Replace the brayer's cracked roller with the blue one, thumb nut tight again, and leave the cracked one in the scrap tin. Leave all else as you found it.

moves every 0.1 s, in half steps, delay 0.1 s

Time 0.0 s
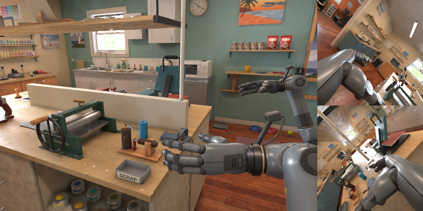C517 R613555490411522459460509591096t517487622i529606624m506607625r482607621e692625465 L514556355440512580580504559096t517513622i529394624m506393625r482393621e557622277

hold
R500498500 L500498500
R500492500e500492500 L500492500e500492500
R500482500e500482500 L500482500e500482500
R501474498e500474500 L500474500e500474500
R501468498e500468500 L500468500e500468500
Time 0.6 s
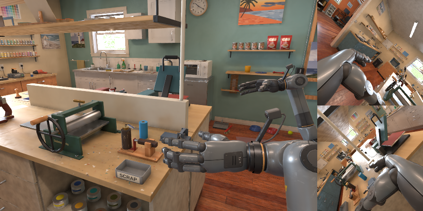C517 R613552490411522459460509591096t517487622i529606624m506607625r482607621e692622465 L514552355441512580580504559096t517513622i529394624m506393625r482393621e556619277

R500460500e500460500 L500460500e500460500
R500452500e499452502 L500452500e498454501
R502446501e499448504 L502446499e496448501
R502450501e499450502 L501450498e496450501
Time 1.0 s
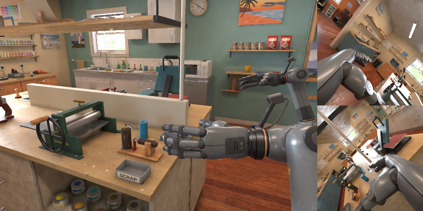C517 R613543490411522459460509591096t517487622i529606624m506607625r482607621e692612466 L514544355441512580580504559096t517513622i529394624m506393625r482393621e556609277

R500456500e500456500 L500456500e500456500
R500456500e500458500 L500458500e500456500
R500460500e500460500 L500460500e500460500
R500464500e501464498 L500462500e502464501
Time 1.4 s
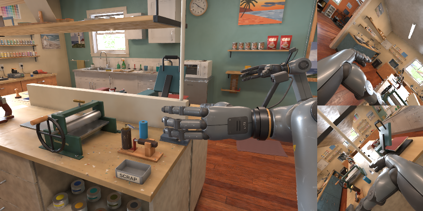C517 R613533490411522459460509591096t517487622i529606624m506607625r482607621e692602466 L514534355441512580580504559096t517513622i529394624m506393625r482393621e555599277

R500462500e501460498 L500460500e502460501
R500456500e500456500 L500458500e501456498
R500458500e500458500 L500460500e500458500
R500458500e500458500 L500458500e500458500
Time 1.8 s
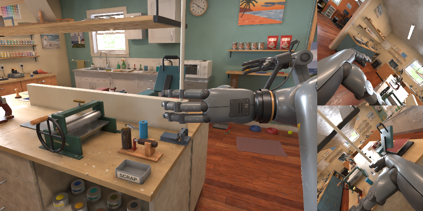C517 R613524490411522459460509591096t517487622i529606624m506607625r482607621e692593466 L514525355441512580580504559096t517513622i529394624m506393625r482393621e556590277

R500458500e500460500 L500458500e500460500
R501460498e500460500 L500460500e500460500
R501462498e500462500 L500462500e500462500
R500462500e500462500 L500462500e500462500
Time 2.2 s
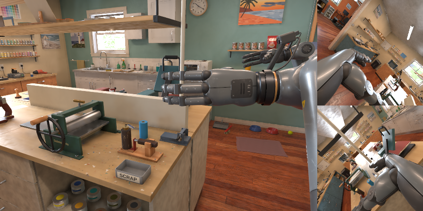C517 R613515490411522459460509591096t517487622i529606624m506607625r482607621e692585466 L514516355441512580580504559096t517513622i529394624m506393625r482393621e555581277

R500462500e500462500 L500462500e500462500
R500462500e501462498 L500462500e502464501
R500458500e500458500 L502456499e500458500
R502458501e500458500 L502458499e500458500
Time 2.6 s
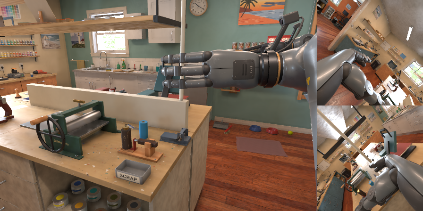C517 R613507490411522459460509591096t517487622i529606624m506607625r482607621e692576466 L514508355441512580580504559096t517513622i529394624m506393625r482393621e555573277

R502460501e500460500 L500460500e500460500
R500460500e500460500 L500460500e500460500
R500458500e500458500 L500458500e500458500
R500458500e500458500 L500458500e500458500
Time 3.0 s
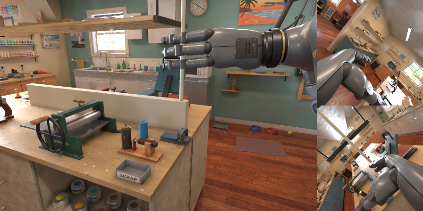C517 R613498490411522459460509591096t517487622i529606624m506607625r482607621e692567466 L514498355441512580580504559096t517513622i529394624m506393625r482393621e555564277

R500460500e500460500 L500460500e500460500
R500462500e500462500 L500462500e502462501
R500460500e500460500 L500460500e500460500
R500460500e500460500 L500460500e500460500
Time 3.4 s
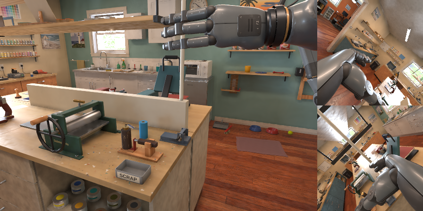C517 R613489490411522459460509591096t517487622i529606624m506607625r482607621e692558466 L514490355441512580580504559096t517513622i529394624m506393625r482393621e556555277

R500464500e501464498 L500464500e502466499
R501472498e502470494 L500472500e509474498
R501480498e501480496 L500482500e506482500
R500490500 L500490500e500492500
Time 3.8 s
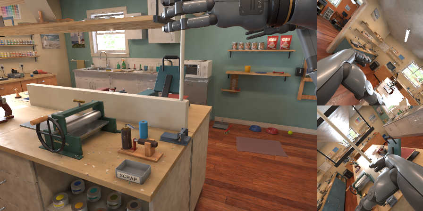C517 R613482490411522459460509591096t517487622i529606624m506607625r482607621e692552465 L514483355440512579580504560096t517513622i529394624m506393625r482393621e557549277

L500496500e498496499
hold
hold
hold
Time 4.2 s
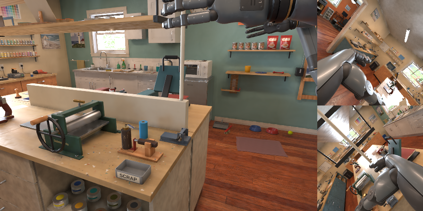C517 R613482490411522459460509591096t517487622i529606624m506607625r482607621e692552465 L514482355441512580580504559096t517513622i529394624m506393625r482393621e557549277

hold
hold
Lr501508501
Lr503537497
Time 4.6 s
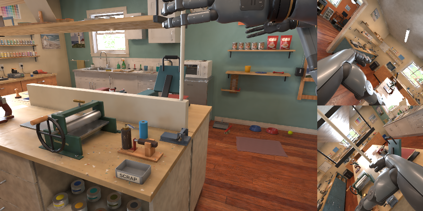C517 R613482490411522459460509591096t517487622i529606624m506607625r482607621e692552465 L514482355441512580580504559096t517513622i529394624m506393625r482398622e557549277

Lr505563472
Lr504556453
Lr502530451
hold
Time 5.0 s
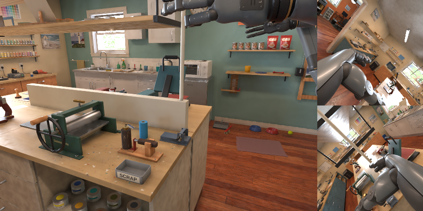C517 R613482490411522459460509591096t517487622i529606624m506607625r482607621e692552465 L514482355441512580580504559096t517513622i529394624m506393625r487460579e556549277

Lr500500489
Lr500499496
hold
Rr501492501 Lr500500499
Rr503463497
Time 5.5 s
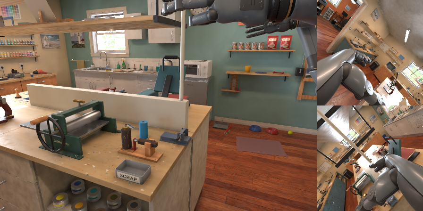C517 R613482490411522459460509591096t517487622i529606624m506607625r482605621e692552465 L514482355441512580580504559096t517513622i529394624m506393625r487459567e556548277

Rr505438472
Rr504445451
Rr502470454
hold
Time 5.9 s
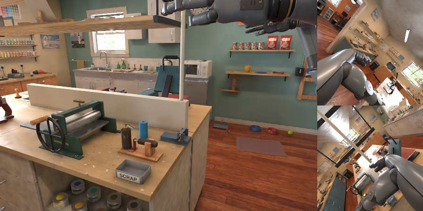C517 R613482490411522459460509591096t517487622i529606624m506607625r487541579e692552465 L514482355441512580580504559096t517513622i529394624m506393625r487460567e556548277

Rr500499492
Rr500500495
R504504493496496501500t500505501i500496501m500495500r500501495 L502498507499502502500t500495502i499505501m500506500
R507510481491488502500 L505494518497506503500t500489502i499511501m500511500
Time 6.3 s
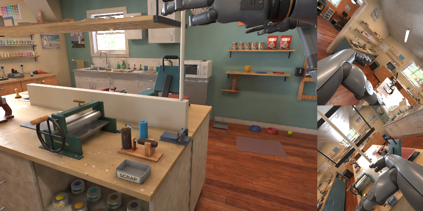C517 R613482489412521458459510591096t517488622i529605624m506606625r487540568e692552465 L514482355441511580581505559096t517512622i529395624m506394625r487460567e556548277

R517518467481478503500t500506502i500496501m500495500 L509486536493514504500t500489502i499511501m500512500
R530528450469466506500t500506501i499494500m500495500 L514482556488522505500t500490500i499512500m500512500
R545532435460456510500m500495500 L519480574485528508500t500490500i499512500m500512500
R558530431454448510500i500495500m500495500e480554468 L526480588482532512500t500491500i499511500m500512500
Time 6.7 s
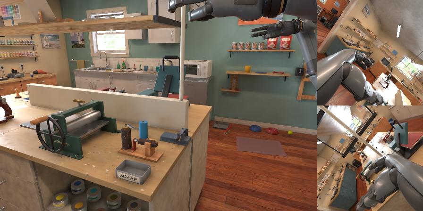C517 R620487478424506436439526575086t517496624i528597625m506599625r487541567e691560461 L517479367453516587588513546072t517498624i527411625m506410625r487460567e552541278

R572524433451446512500t500503500i500495500m500495500e477552465 L530484593480534511500t500488500i500505500m500510500
R581518437449446513500t500504500i499495500m500495500e494550463 L532490594481536509500t500496500i500505500m500505500
R587512447445446512500t500505500i500495500m500495500e514546462 L535498592479536509500t500497500m500503500
R590506458444448509500t500504500i500495500m500495500 L537504593479538507500t500497500
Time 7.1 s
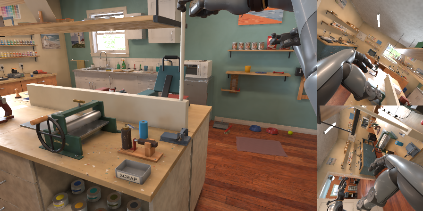C517 R638490464454471416415541533076t517500624i528592625m506593625r487541566e690571453 L524477388474528593595524519055t517490624i527419625m506419625r487460567e548528281

R587502470442450507500t500504500i500495500m500495500 L539514592480538505500
R576500481439452504500t500504500i500495500m500495500 L535524591482540503500t500500499i500501500m500501500
R560496494436454499500t500504500i500495500m500495500 L530536587484542498500t500496500i500503500m500503500r500500499
R546492504436456493500t500504500i500495500m500495500 L525550584486542492500t500499500i500501500m500501500r500500499
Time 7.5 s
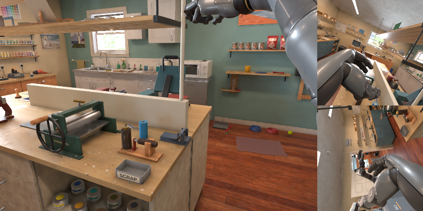C517 R656488461483434427411542483066t517504624i527586625m506587625r487541566e689579444 L533482408501541591596526487051t517488623i527420625m506420625r487460567e546514284

R527492514437458487500t500504500i500495500m500495500 L518562578494542484500r500499500
R511492522438460483500t500504500i500495500m500495500 L510576571504540472500i500499500m500499500r500500501e506458508
R495494526439462479500t500504500i500495500m500495500 L499576556510534463500i500499500m500499500
R481496526444464478500t499504500i500495500m500495500 L493568540517524461500
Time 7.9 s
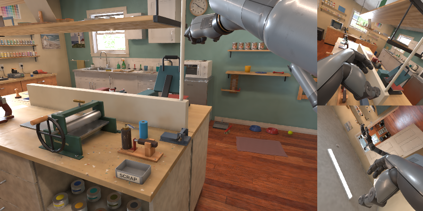C517 R659486466489409461428534440055t517509624i527580625m506581625r487541566e690584438 L536497423534538586591509460049t517486624i526421625m506421625r487460567e547504286

R473500524446468477500t499504500i500495500m500495500 L490556528521516460500
R465504523449470476500t500504500i500495500m500495500 L485550519522508458500e490514508
R458506524453472475500t500504500i500495500m500495500 L479546515522502458500
R449510526450470472500t500504500i500495500m500495500 L479552517524496451500
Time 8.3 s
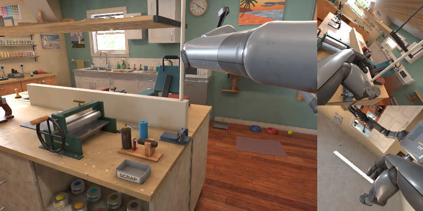C517 R651486472477403494450517415045t517513624i526573625m506575625r487541566e692586434 L533507428548511587588490453050t517486624i527420625m506420625r487460567e545509288

R437516526444468468500t500505500i500495500m500495500 L480560521528492441500
R429522526442466468500t500505500i500495500m500495500 L476566520526486437500
R423526523441468467500t500505500i500495500m500495500 L476568518520484435500
R422532518439468467500t500505500i500495500m500495500 L478572519516480436500
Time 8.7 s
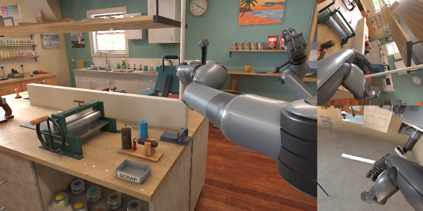C517 R635490479451416525474487404033t517518624i525567625m506569625r487541566e696587432 L527520432536474590580459456050t517486624i527420625m506420625r487460567e540528292

R420538513439468467500t500505500i500495500m500495500 L482578520510478434500
R418544511439470467500t500505500i500495500m500495500 L486584521502478432500e488518528
R415550508439472467500t500506500i500495500m500495500 L490590522496476432500e487516532
R415554501439474467500t500506500i500495500m500495500 L497594520488476437500e487510532
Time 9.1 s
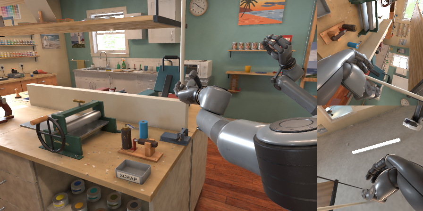C517 R616501482426448542487449415022t517524624i525562625m506563625r487541566e701587431 L522537437503460592557426465050t517486624i527420625m506420625r487460567e538534298

R416556496437476466500t500506500i499495500m500495500 L505596518481480439500
R420560490436478468500t500506500i499495500m500495500 L515596514477480440500
R423564487434480469500t500506500i499494500m500495500 L520596510472480443500
R426566484431482471500t500506500i499494500m500495500 L525592501465482445500
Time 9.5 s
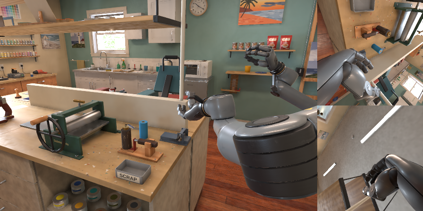C517 R597515480410490543483418446008t517531624i524556625m506557625r487541566e707584434 L523559440474479594522404485050t517486624i527420625m506420625r487460567e535535306

R427566480431484471500t500506500m500495500 L525588490459482445500
R430566475431488471500t500506500m500496500 L524576473454480448500
R436568470431492473500t500506500 L519560460451478451500
R441566465431498473500t500506500 L510536441451474453500
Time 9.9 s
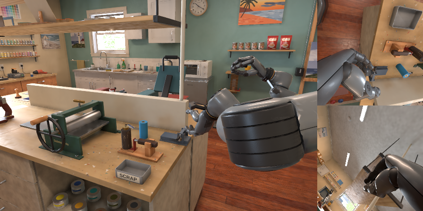C517 R582531475409529529468406491000t517538624i524552625m506552625r487541566e709578441 L528577435460521589484403516050t517486624i527420625m506420625r487460567e533529312

R444566462431500473500t500504499i500498499m500498499 L502512426450470457500
R448564455430504475500t501508497i500496498m500496498r500500498 L494482417454468463500
R452564449430508475500t500504498i500497499m500498499r500500497 L488460414460466466500
R457560445431512473500r500500497 L490442416469466471500
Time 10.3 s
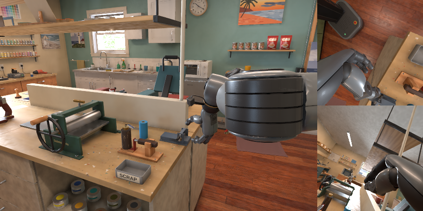C517 R571547465418556507451422539000t517541623i524552625m506550624r487541565e703576446 L527577417454560565451421537050t517486624i527420625m506420625r487460567e533517310

R463556438431516473500r500500497e439514496 L492432423476468475500
R470554429433522471500t501504499e429522485 L496430432481470478500
R476550423436524470500e420526474 L499432444486474482500
R482542421442526470500e418524467 L499446458492480485500
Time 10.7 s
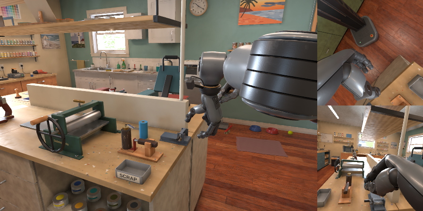C517 R564560449431571485447464577000t517540623i524552625m506550624r487541562e688581442 L528563401454576546431437534050t517486624i527420625m506420625r487460567e536507303

R489534420450526470500e419518463 L497462472494486490500
R495524434463522475500r500501499e434512467 L498478485497492495500
R500514454476516481500e454506477
R502508476489508489500 L499498502500498500500
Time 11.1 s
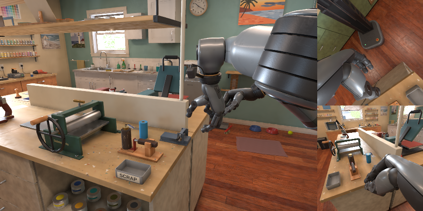C517 R563566433441576473458499591000t517540624i524552625m506550624r487542561e675584435 L528558397455579541425441531050t517486624i527420625m506420625r487460567e538505301

hold
hold
R499498502500500500500
hold
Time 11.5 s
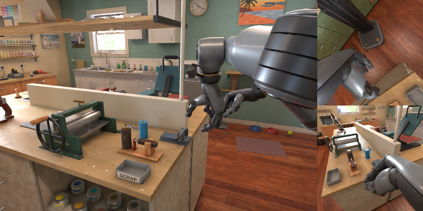C517 R563566433442577473458500591000t517540624i524552625m506550624r487542561e673584434 L528558397454579541425441531050t517486624i527420625m506420625r487460567e538505301

R500500500 B504500504
B514500512
B527501523
R493504504 L493504504 B539501534
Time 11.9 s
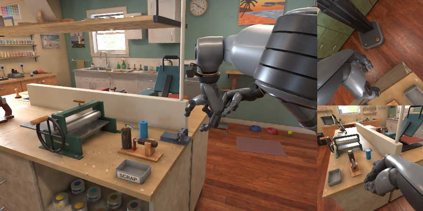C517 R558565433442577471455499589000t517540624i524552625m506550624r487542561e667584439 L524557396453578540425440528050t517486624i527420625m506420625r487460567e536505302

B549502542
B556502548
B561503552
B563503553
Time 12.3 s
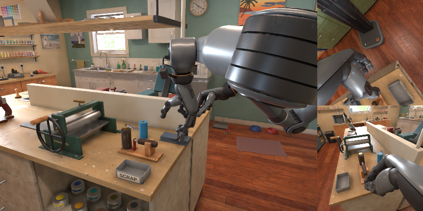C517 R530566436447577463443500582000t517540624i524552625m506550624r487542561e638584456 L501558394448579533421441517050t517486624i527420625m506420625r487460567e527505302

L501500498 B563503553
B560503550
B554503545
B545502538
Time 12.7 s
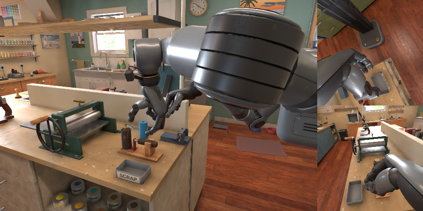C517 R499566434454577456431500572000t517540624i524552625m506550624r487542561e603584470 L477559388444579524419441505050t517486624i527420625m506420625r487460567e518505300

B535501528
B524501518
R508496500 L508496500 B511501508
B506501494
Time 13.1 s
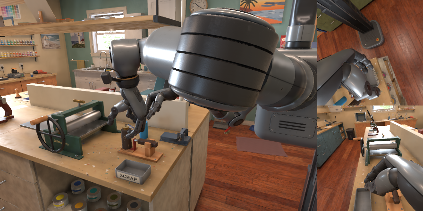C517 R486566432457577453426500568000t517540624i524552625m506550624r487542561e588584475 L467559385442579521419441500050t517486624i527420625m506420625r487460567e514505300

B511500478
R503498503 L503498503 B522500460
B531499444
L488506513 B536498434
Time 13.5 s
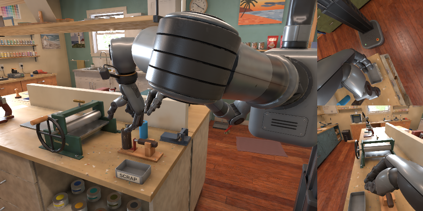C517 R485565447452577458433499575000t517540624i524552625m506550624r487542561e590584481 L462558402444578527420440507050t517486624i527420625m506420625r487460567e498505314

R495506511 L493504511 B538498429
L503498505 B537498432
B533498440
R506496493 B525499452
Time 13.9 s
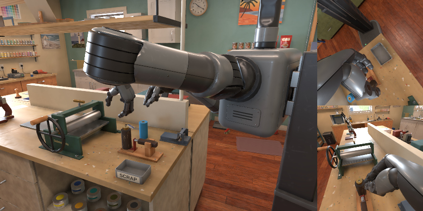C517 R485566480445577467449500586000t517540624i524552625m506550624r487542561e595584491 L453558441451579536423441523050t517486624i527420625m506420625r487460567e472505346

L502498494 B516499470
hold
R501496490 L503498488
L503496488
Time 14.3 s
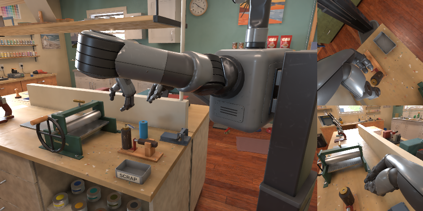C517 R487566489443577470454500589000t517540624i524552625m506550624r487542561e597584494 L453559451453579539424441528050t517486624i527420625m506420625r487460567e467505355

hold
hold
hold
hold
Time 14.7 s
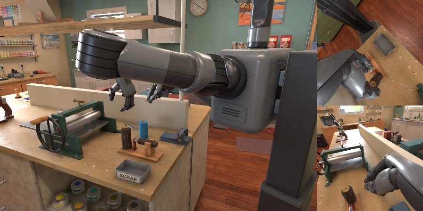C517 R486566487443577470454500589000t517540624i524552625m506550624r487542561e596584494 L452558450453579539424441527050t517486624i527420625m506420625r487460567e467505354

hold
hold
hold
R499508498503498503500 L500504508497500495500
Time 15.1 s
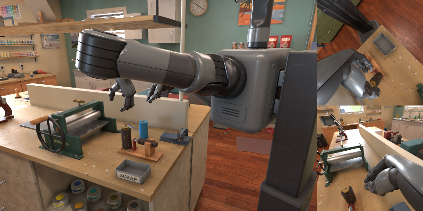C517 R487566487443577470454500589000t517540624i524552625m506550624r487542561e596584494 L453558449452579539424441527050t517486624i527420625m506420625r487460567e467505354

R498518493509494506500 L501510521492500492500
R495536486520490512500 L502520540484500483500
R496550478529484516500 L502528554476500475500
R494566469533480522500 L504534568472502467500
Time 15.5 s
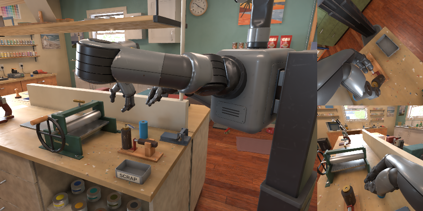C517 R486572484439576477448484584000t517540624i524552625m506550624r487542561e604586493 L453562456464588530417455533050t517486624i527420625m506420625r487460567e461512368

R492576462535480524500 L505540574468502464500
R491580450533480522500e548514476 L506550576466502464500
R487578441528482518500e531516469 L505558574468500464500
R487570442520488512500e512518462 L503562557476500473500
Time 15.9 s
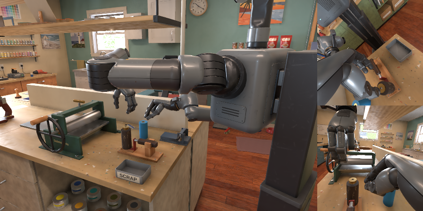C517 R483589475430570486442456569000t517540624i524552625m506550624r487542561e614589488 L455573472491599508409489541050t517486624i527420625m506420625r487460567e459522398

R488554447511492507500e502516463 L503560536484500483500
R489534458e495512472 L500546515492500492500
R493520471e495508482 L501532504
R498508485 L500516500
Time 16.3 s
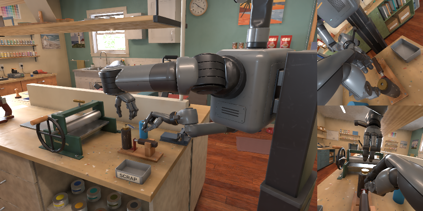C517 R481597465428568487441451564000t517540624i524552625m506550624r487542561e614592482 L455584477500600500409500542050t517486624i527420625m506420625r487460567e462528409

hold
hold
hold
L500500500
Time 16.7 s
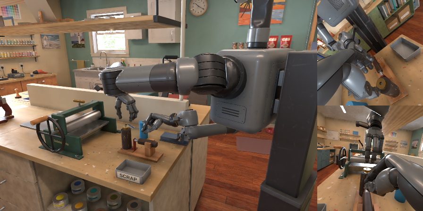C517 R481598465428568486441451565000t517540624i524552625m506550624r487542561e614592482 L455584477500600500409500542050t517486624i527420625m506420625r487460567e462528409

R500500500 L500502500t500497500i500503500m500503500
R499508502 L498512499i500502500m500502500r500500499
R499516502 L498524501t500491499i500504499m500504499r500500497
R499528502 L496540501t500498500i500501500m500501500r500500499
R500534500 L496550499t500493499i500504499m500504499r500500499
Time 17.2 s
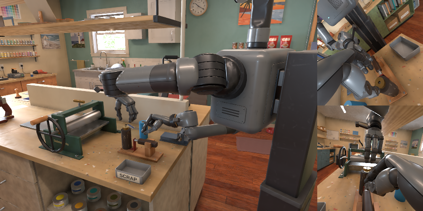C517 R481600465428568486441451565000t517540624i524552625m506550624r487542561e614593481 L455588477500600500409500541041t517481623i526423624m506423624r487460566e463531410

R500534500 L498544499t500503500i500500501m500500501r500500501
R500526500 L500530500r500500501
R502520501 L500516500
R502520501
